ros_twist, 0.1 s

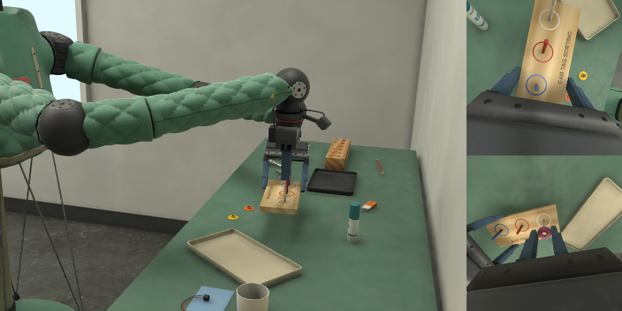R 990 -190 981, -1 0 -100, 9 -100 0, 27. L 967 -78 909, 5 -49 -87, -100 -10 0, 90. Camera 1203 -1436 1391, -26 92 -28, 96 27 2

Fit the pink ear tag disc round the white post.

right_twist: {linear: {x: -0.003, y: 0.000, z: -0.014}, angular: {x: 0.00, y: 0.00, z: 0.00}}
right_gripper: {position: 0.013}
left_twist: {linear: {x: 0.000, y: 0.000, z: 0.000}, angular: {x: 0.00, y: 0.00, z: 0.00}}
left_gripper: {position: 0.062}
